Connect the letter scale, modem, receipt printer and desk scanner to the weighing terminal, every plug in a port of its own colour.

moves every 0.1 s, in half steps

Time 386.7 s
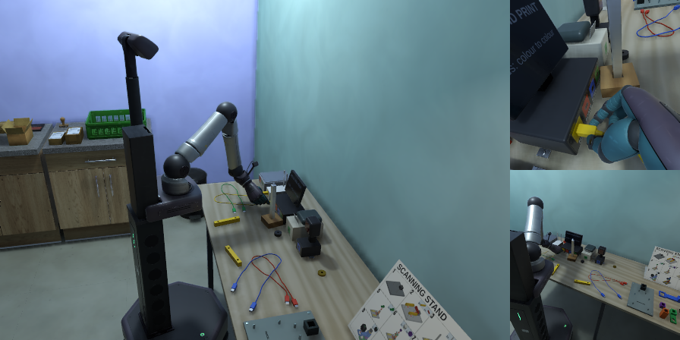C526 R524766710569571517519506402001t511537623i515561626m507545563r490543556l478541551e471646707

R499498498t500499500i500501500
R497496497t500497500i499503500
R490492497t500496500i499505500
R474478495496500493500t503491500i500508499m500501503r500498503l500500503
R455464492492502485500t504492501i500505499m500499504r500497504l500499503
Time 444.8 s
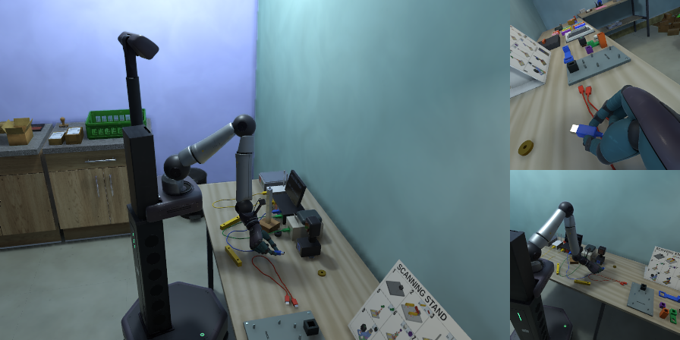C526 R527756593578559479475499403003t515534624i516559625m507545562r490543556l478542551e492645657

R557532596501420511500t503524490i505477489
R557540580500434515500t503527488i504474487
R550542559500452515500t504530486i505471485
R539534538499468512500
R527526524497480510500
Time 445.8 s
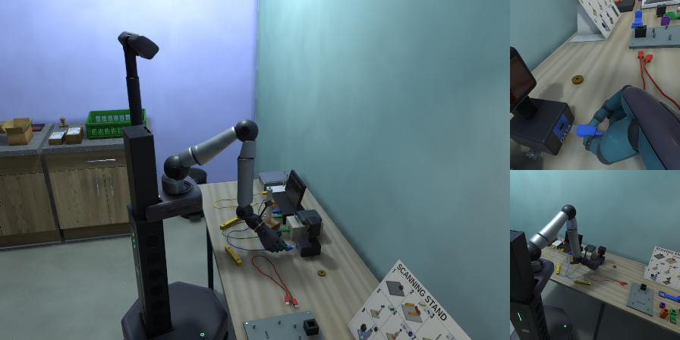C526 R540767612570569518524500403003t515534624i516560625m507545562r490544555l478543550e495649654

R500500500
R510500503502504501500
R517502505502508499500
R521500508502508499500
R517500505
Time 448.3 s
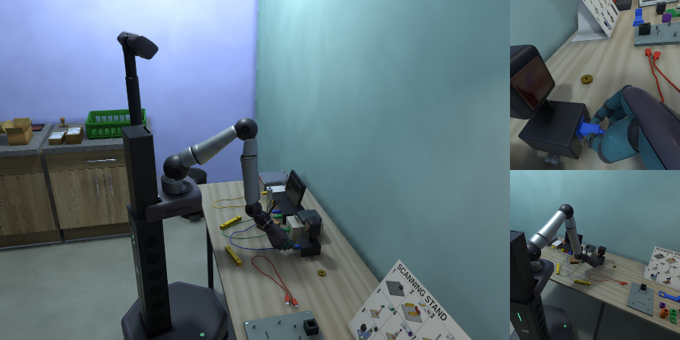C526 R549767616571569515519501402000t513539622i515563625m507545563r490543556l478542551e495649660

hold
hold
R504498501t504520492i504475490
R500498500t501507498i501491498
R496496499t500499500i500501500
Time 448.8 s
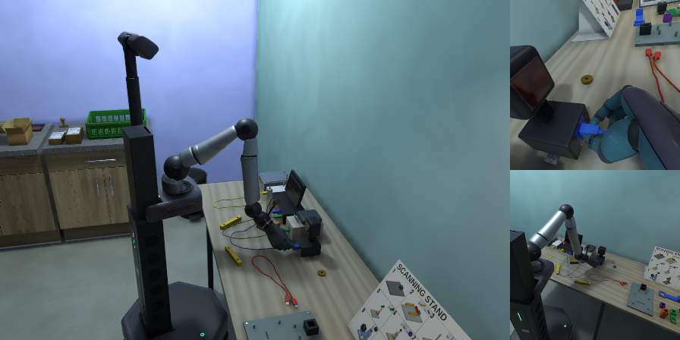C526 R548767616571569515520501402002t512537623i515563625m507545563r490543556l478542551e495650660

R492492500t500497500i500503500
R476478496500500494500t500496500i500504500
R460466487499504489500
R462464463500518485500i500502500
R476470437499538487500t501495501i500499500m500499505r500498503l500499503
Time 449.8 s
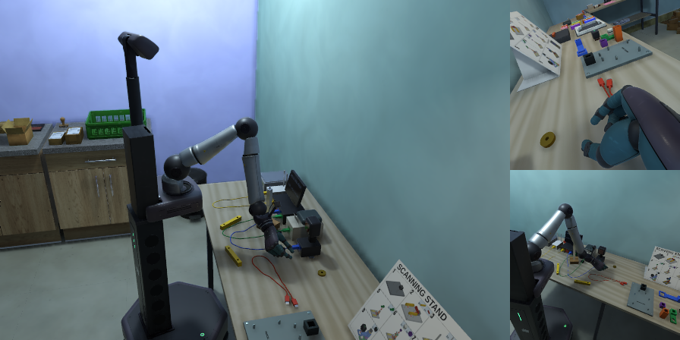C526 R542758588575560474467499405013t515527624i515567626m506542571r490541562l478540556e494649661

R499498390501568498500m500500502
R499504390504568501500m500501502r500500502
R497510389505566504500r500500502l501500502
R495516389509566506500
R492522392512562509500m500501501r500500502
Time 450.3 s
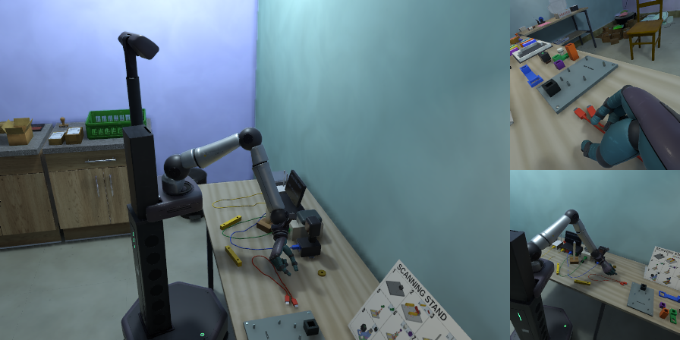C526 R542759562553562442426500433013t515526625i515567626m507543573r490541565l479539559e499657651

R490522406512554509500r500499501
R491520425512544509500r500499501
R494516446509530506500
R495510464507522504500
R495504480
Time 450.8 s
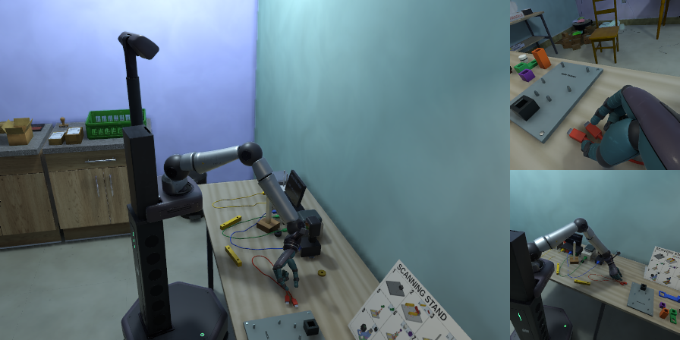C526 R540764548532569435410500455014t515526625i515567626m507543574r490540566l479539559e499666631

R496500491
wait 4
R498498501
hold
R497498503
hold
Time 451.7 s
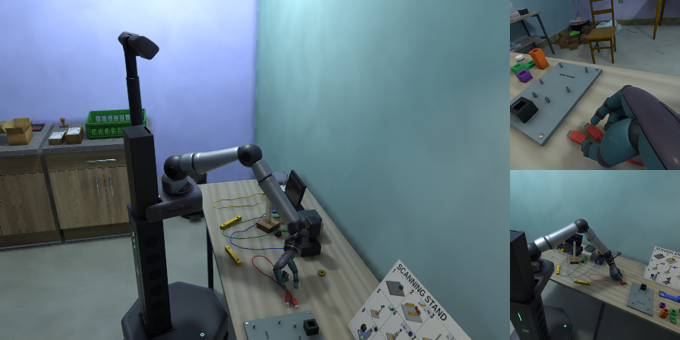C526 R540764547531570435410500456014t515526625i515567626m507543574r490540566l479539559e499666630

hold
hold
R507506481504500501500
R517514461509502505500
R521522448511502505500
R519526451511502505500
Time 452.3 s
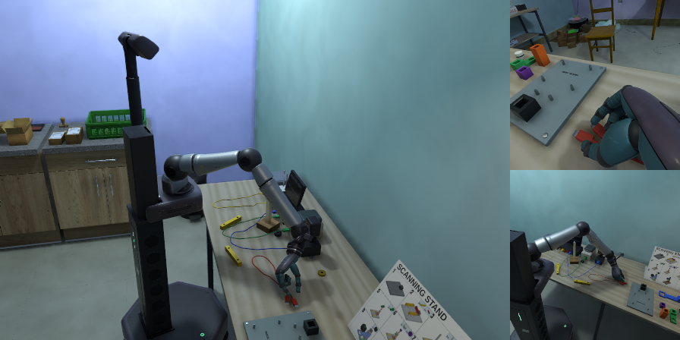C526 R542766542529573438410500457014t515526625i515567626m507543574r490540566l479539559e498671625

R513530466
R507532481504500501500
R501524498
R496514507
R494504513
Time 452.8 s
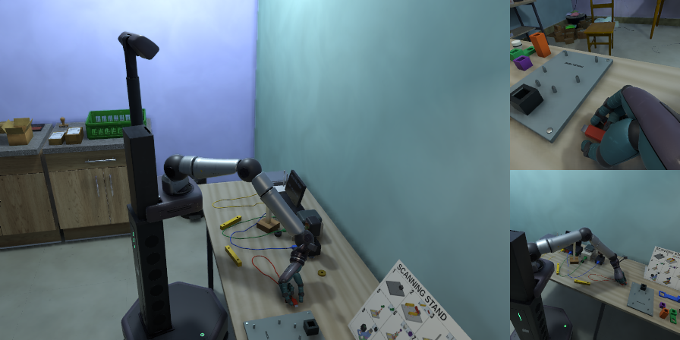C526 R544772539528575440409500457014t515526625i515567626m507543574r490540566l479539559e498678620

R493502517
R494500513
R495500509
hold
hold
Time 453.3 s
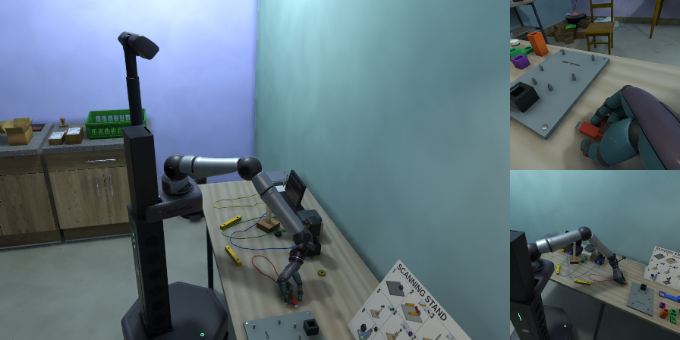C526 R543773541528575440410500457013t516527625i515567626m507543574r490540566l479539559e499677621

Ri500501500
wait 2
R496500501t499505500i500495500
R494500500
Rt499506500i500495500
Rt499506500i500494500
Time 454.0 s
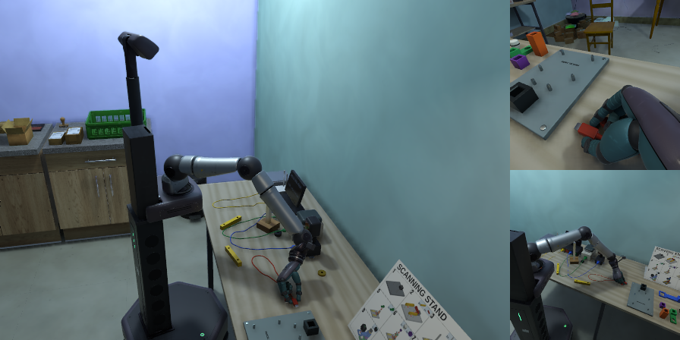C526 R543773541528575440410500457007t516531625i516563626m507544574r490540566l479539559e499677622

R496498499t499506500i500494500
Rt499502499i500497499
R496492499t500513495i502487495m500500499r500500499l500500499
R496484501t502526489i505475489m500500497r500500497l500500497
R492466508499498498500t502527489
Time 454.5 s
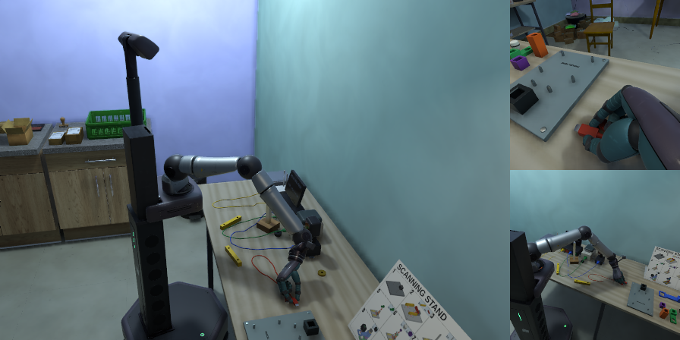C526 R543771541528575440410500457003t515534624i515560625m507544572r490540564l479539557e498676622

R488450515495494496500t502517494i503484494m500500497r500500497
R481430526489492495500t502515495i503485495m500500497r500500497l501501498
R476412535488488492500m500500497l501501498e490410559
R469396543486486492500m500500497r500500497l501501498
R462390554484484489500m500500497r500500497l500500498
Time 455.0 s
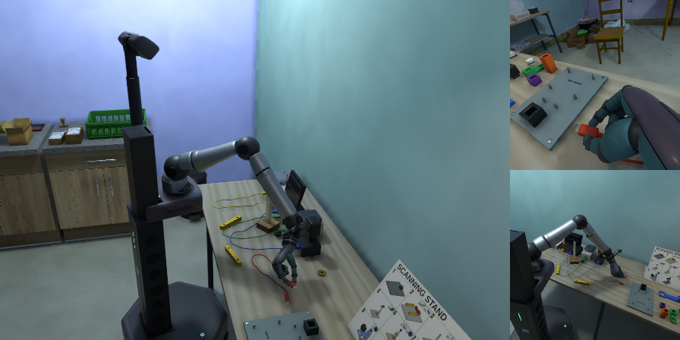C526 R539754547537569437413500450003t516534624i516561626m507544568r490540560l479540554e496659631

R454394568484482491500
R451404582486478492500m500500497r500501497l500500498
R447420595489476493500
R444436607493476494500m500500497l500501498
R442452615497476497500m500501498r499501499
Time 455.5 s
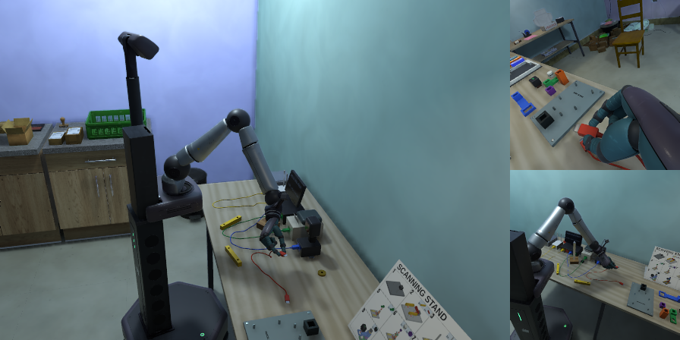C526 R529735567551561439423500436003t516534624i516561626m507544564r490541557l479541551e486637650

R443464619499476498500t503516494i502483493l500501499
R443470619498476499500t503520493i503480492r499502499
R443472619498474499500t504523491i504477490
R445476620498474499500t503526489i504474488
R446480622499474498500t504529487i503471486
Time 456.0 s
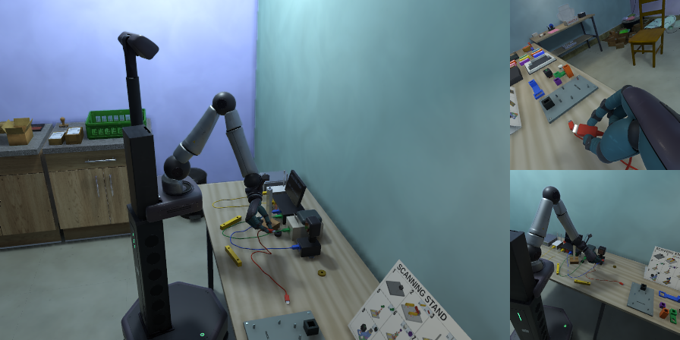C526 R517729594563560450437500422002t515535624i519560626m507545563r490543556l478542551e471623664

R450488623498474499500t505531485i502468483
R451492626500474500500
R456500625500474500500t506531485i505469484
R459506626502476501500
R461512626501476502500
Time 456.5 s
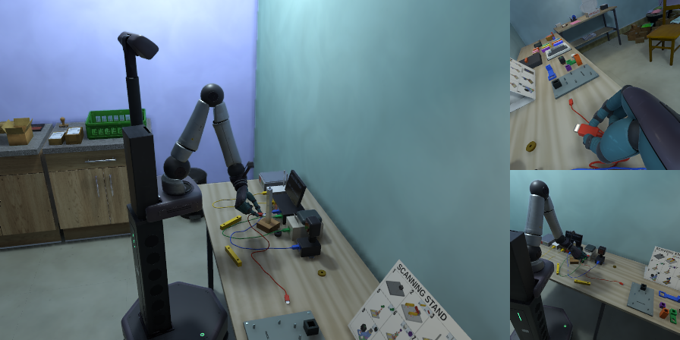C526 R508728622571559463453500412002t516535624i516560625m507545563r490543556l478542551e458617672

R463516627501476502500
R465518627501474502500
R468520626501474502500
R474524626501472502500
R482530626501470502500
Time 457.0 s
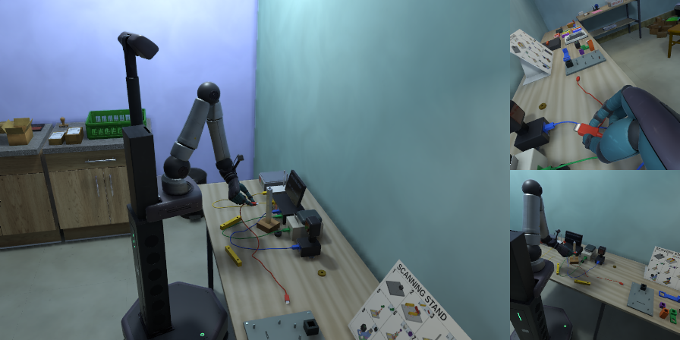C526 R501733651576561477472500404002t517535624i516560625m507545563r490543556l478542551e453618682

R495538625501468504500
R508544622501466504500
R522552618501464504500t504524490i505475489m500500499
R532558610501462504500t503516495i503483494r500501499
R540564604500462506500t502514496i502485495
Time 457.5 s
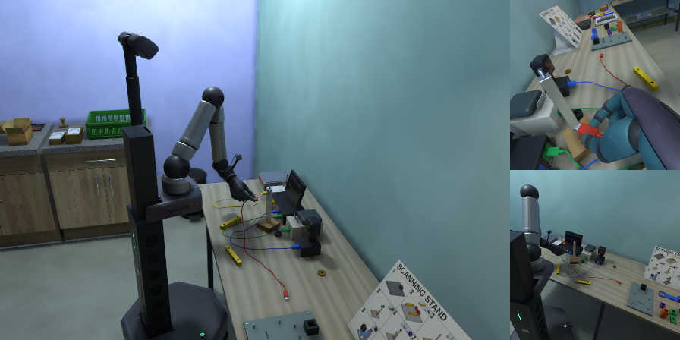C526 R505744678577563498497499400003t518534624i516560625m507545562r490543555l478542551e456626696

R548570596500460508500t501517494i503482493
R556578584500458515500t502521492i504479491
R560582568499458518500t502525490i505476489m500500501
R555574548497464518500t502527488i505473487
R548562530498472516500t503530486i506470485
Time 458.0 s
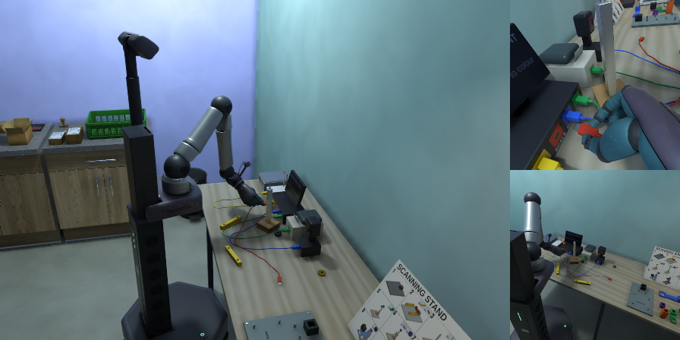C526 R516761695568571518526499403003t518534624i516560625m507545563r490543555l478542551e465638705

R535544518496480514500t503532485i506469484
R523530508497486510500
R512516501t502528487i505472486
Rt501520492i503479491m500501499
Rt500514496i502485495
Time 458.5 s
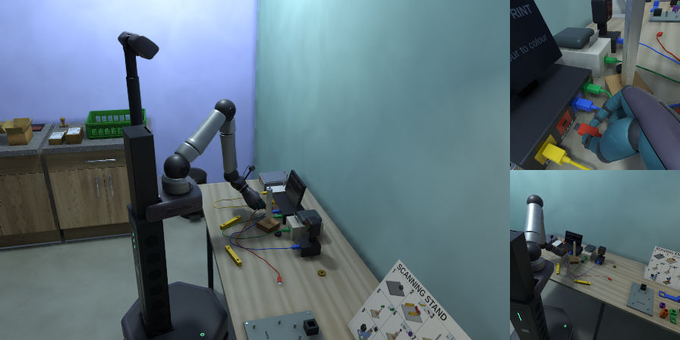C526 R520766697562575522534499406003t518534624i515560625m507545562r490543555l478542551e469643706

hold
Rt500514495
Rt501515495m500499501
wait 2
R501500496
hold
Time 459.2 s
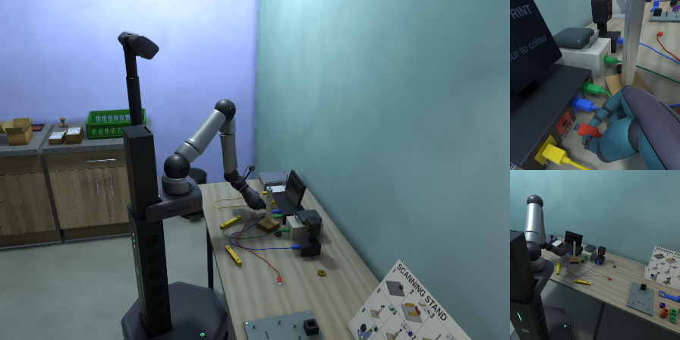C526 R520766697562575522534499406003t517534624i516561625m507545563r490543555l478542551e469643705

hold
hold
R512500501
R523500506498502499500
R525500507
R520500503
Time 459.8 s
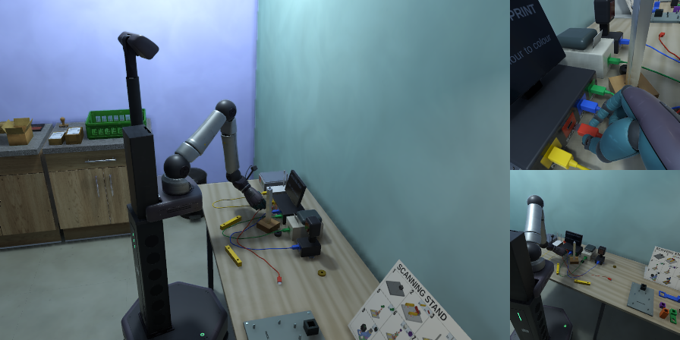C526 R523767698562575521533499406003t517534624i516561625m507545563r490543555l478542551e470643705

R514498502
R512498501
R512498503
R512500503
Rt502516494i503483493
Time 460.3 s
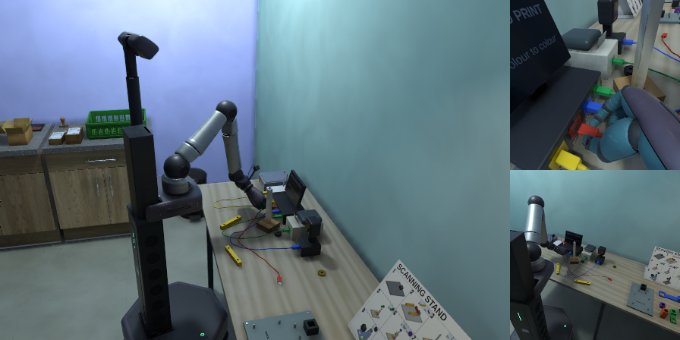C526 R526766699562575520533498406003t516534624i516561625m507545563r490543555l478542551e471644705

Rt503519493i504479492r500500501
Rt504522491i504476490
Rt504525490i504473488
R505498504t505527488i503470485
Rt505530486i504467483
